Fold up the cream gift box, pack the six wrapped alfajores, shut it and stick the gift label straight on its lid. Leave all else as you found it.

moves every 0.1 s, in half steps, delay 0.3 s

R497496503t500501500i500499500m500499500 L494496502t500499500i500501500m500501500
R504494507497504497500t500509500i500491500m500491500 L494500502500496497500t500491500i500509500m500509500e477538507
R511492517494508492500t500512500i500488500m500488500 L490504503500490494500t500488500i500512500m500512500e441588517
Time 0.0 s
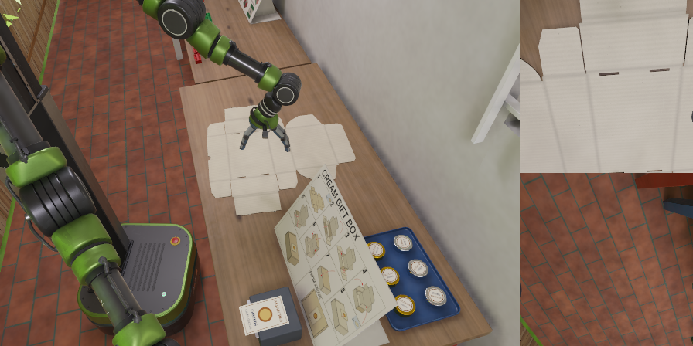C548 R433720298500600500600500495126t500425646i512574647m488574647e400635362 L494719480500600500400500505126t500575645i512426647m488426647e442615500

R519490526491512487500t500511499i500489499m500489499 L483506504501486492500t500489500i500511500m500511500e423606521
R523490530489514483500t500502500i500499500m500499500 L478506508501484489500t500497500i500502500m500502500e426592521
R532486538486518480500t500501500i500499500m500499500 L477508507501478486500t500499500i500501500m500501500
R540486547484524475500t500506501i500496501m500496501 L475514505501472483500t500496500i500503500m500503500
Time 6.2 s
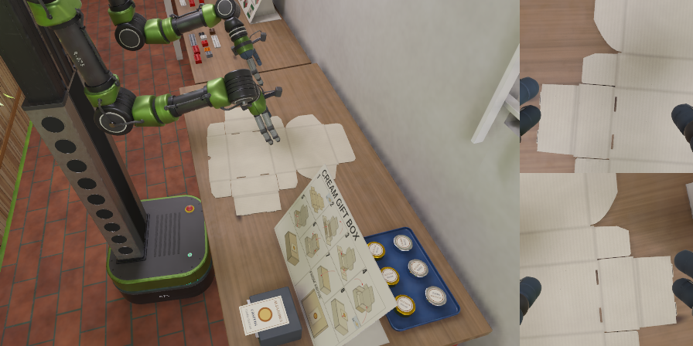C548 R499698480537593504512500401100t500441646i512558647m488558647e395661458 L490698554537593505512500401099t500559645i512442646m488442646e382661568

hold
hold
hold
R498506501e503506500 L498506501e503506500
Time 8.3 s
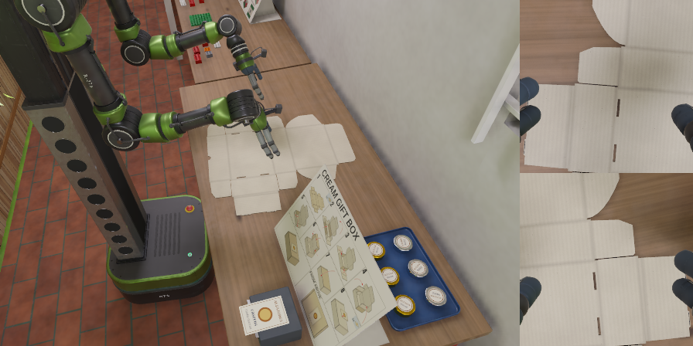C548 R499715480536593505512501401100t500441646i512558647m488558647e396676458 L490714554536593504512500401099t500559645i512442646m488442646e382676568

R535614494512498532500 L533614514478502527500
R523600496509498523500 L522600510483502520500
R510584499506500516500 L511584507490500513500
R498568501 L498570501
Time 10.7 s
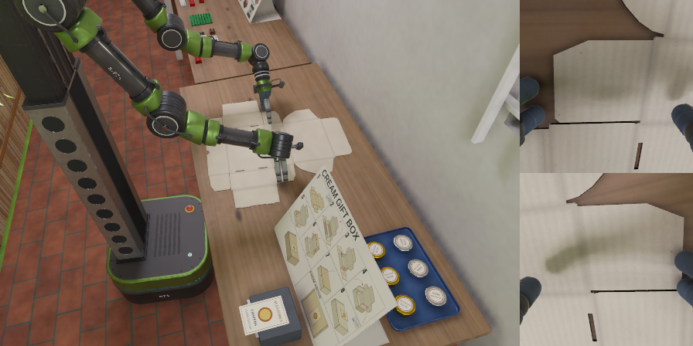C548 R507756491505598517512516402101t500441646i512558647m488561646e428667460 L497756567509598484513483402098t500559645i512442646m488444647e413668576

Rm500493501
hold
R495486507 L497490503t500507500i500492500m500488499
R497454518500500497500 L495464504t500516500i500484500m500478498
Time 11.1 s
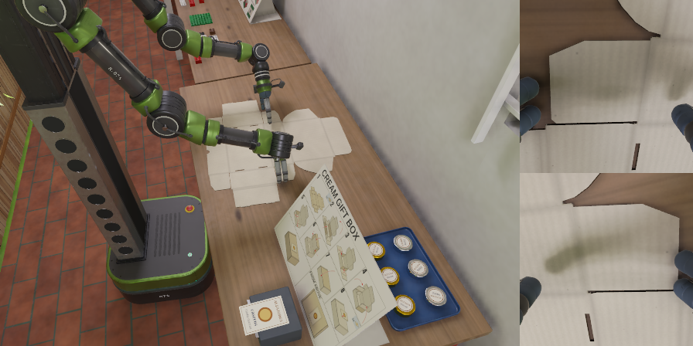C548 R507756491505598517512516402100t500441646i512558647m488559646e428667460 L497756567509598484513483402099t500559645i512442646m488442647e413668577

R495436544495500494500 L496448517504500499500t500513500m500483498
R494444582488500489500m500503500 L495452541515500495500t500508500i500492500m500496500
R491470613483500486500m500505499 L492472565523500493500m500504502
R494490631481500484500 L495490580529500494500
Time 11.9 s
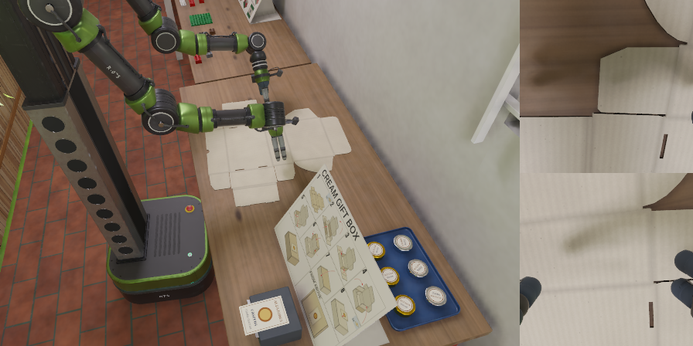C548 R506747512513599506513505401100t500441646i512558647m488557647e421670467 L496748579512599497512496401126t500575646i512426647m488425646e407670577

R497550503 L494502570529500494500
R496526498 L495500544
R495518497502500499500
Rm500497502
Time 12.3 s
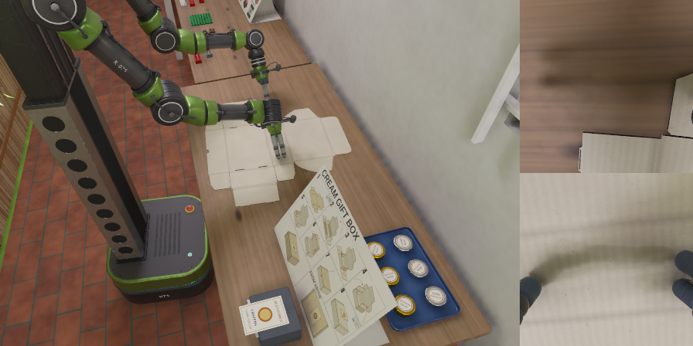C548 R507757520516599502513500401100t500441646i512558647m488559646e425667473 L496750595517597516512514402126t500575646i512426647m488426647e405671578

hold
hold
R495518494t500499500m500496503
Rm500495503
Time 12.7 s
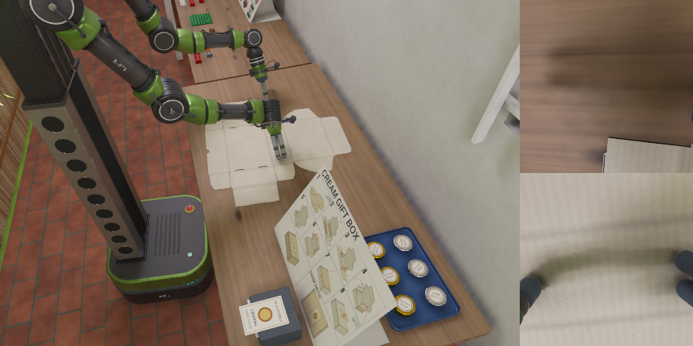C548 R507758521517599501513499401101t500441646i512558647m488560645e427666474 L496750599518596521513519403126t500575646i512426647m488426647e404671578

L503500497
hold
Rm500494502
hold
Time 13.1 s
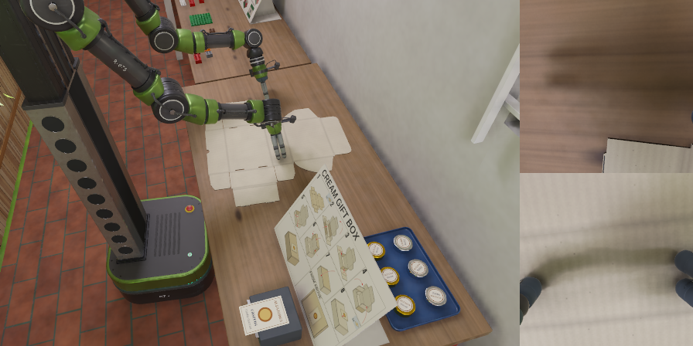C548 R507758521517599500513498401101t500441645i512558647m488560646e427666474 L496750599518596521513519403126t500575646i512426647m488426647e404671578

hold
Rt500499500m500493502 L495508497508498501500
Rm500493503 L489518496514498501500
L488524495518498503500
Rm500492503 L495520494518498503500
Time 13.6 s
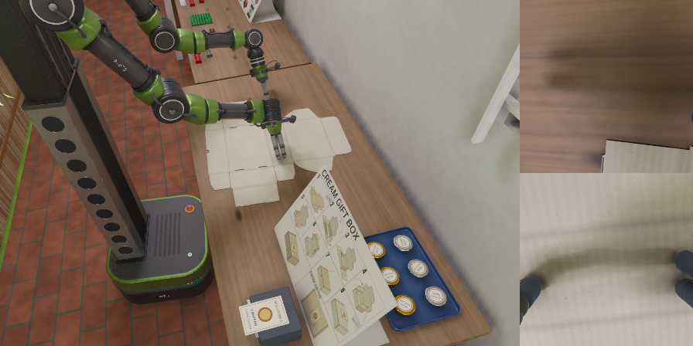C548 R507758521517599500512498401101t500441645i512558647m488560646e427666474 L496750598518596521513519403126t500575646i512426647m488426647e405671578

Rt500499500 L501512489514500501500
Rm500492502 L503506485510500502500
L503504482
L501506483t500502499
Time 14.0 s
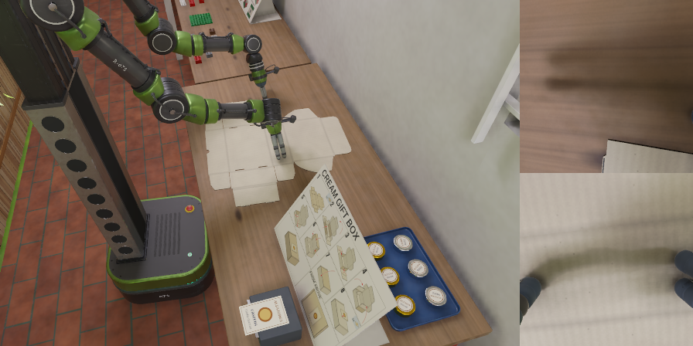C548 R507758521517599500512498401101t500441645i512558647m488560647e427666474 L495753598517594530514528405126t500575646i512426647m488426647e403671576

Rm500491502 L501506489
L499504493t500505498
L500500497497500500500
L500496500490500498500t500507497
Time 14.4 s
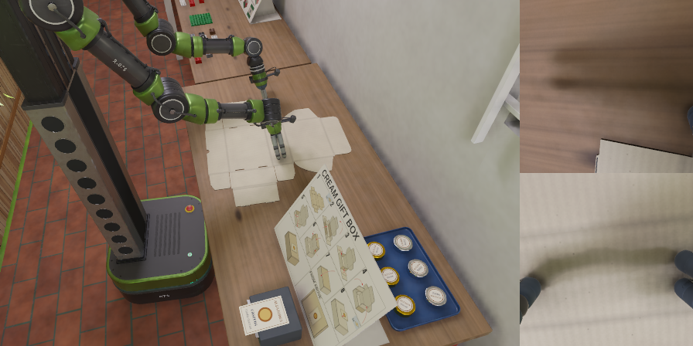C548 R507758521517599500512498401101t500441645i512558647m488559647e427666474 L495753596516593533513531406126t500572647i512426647m488426647e404671575

Rm500490502 L500494503479500497500t500508496
L498490504469500495500t500509496
L500488503461500494500t500510496
L500488497455500494500t500511496
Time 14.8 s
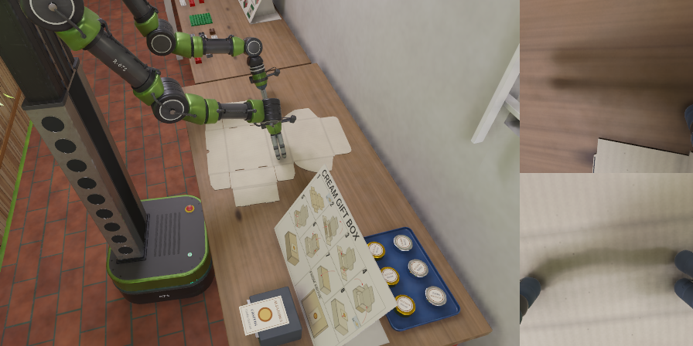C548 R507758521517599500512498401101t500441645i512558647m488559647e427666474 L495753596517594531514529405126t500571647i512426647m488426647e403672575

Rm500489502 L501488489454500492500t500511495
L503488479453500491500
Rt500499501 L505490466454500492500t500512494
L507490459458500494500t500510495
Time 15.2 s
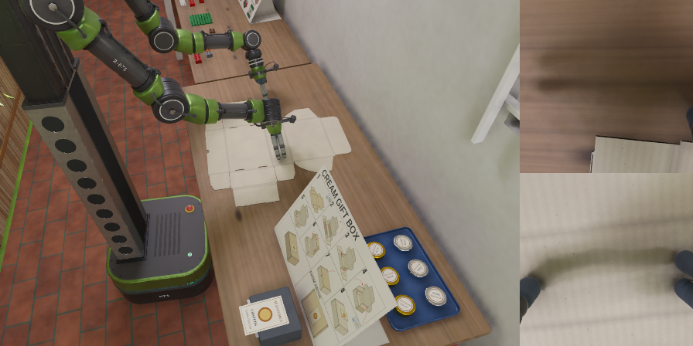C548 R507758521517599500512498401101t500441645i512558647m488559646e427666474 L495751596520598509514506401126t500572647i512426647m488426647e405671580

Rm500488502 L508488451472500495500
L510486447487500498500t500502499
Ri500499500m500492502 L511484436508500501500t500499500
Rt500504500i500496500m500494501 L511488430525500505500t500498501
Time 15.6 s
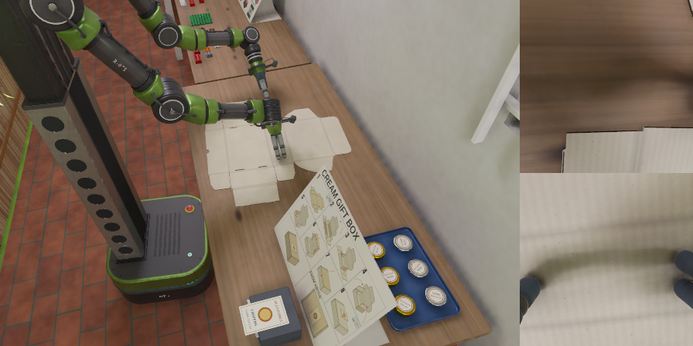C548 R507758520517599500512498401101t500440646i512558647m488559646e427666474 L496749591523596485514482403126t500581643i512426647m488426647e407669583

Rt500506501i500494501m500493501 L512496424536500506500t500497502
R495518497503500500500t500506501 L513504423538500504500t500497502
R495512494i500499501m500494502 L511516427532500504500t500497502
R495506494t500503500i500502500m500495502 L511526436524500503500t500497501
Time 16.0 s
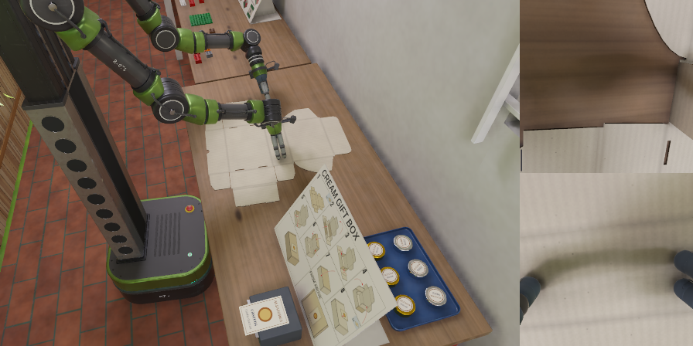C548 R507758521517599501513499401100t500441646i512556646m488559646e427666474 L497747580522597489514485402126t500580643i512426647m488426647e403671577

R496496495t500502500 L507540449515500503500t500497501
R495484497t500501500i500502499m500496501 L504546462
R495474497i500502500m500497501 L500540476t500499500
R495470497t500498500i500503500m500501500 L498526486
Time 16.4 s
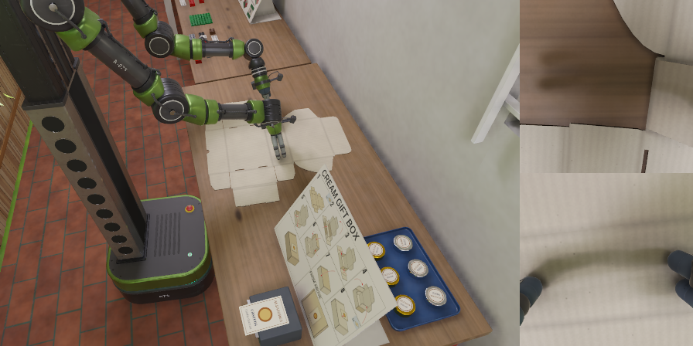C548 R507758521517599501513499401098t500442646i512554647m488560646e427666474 L499749569520598506515503401126t500577645i512426647m488426647e403672572

R496478498
hold
hold
L497510497
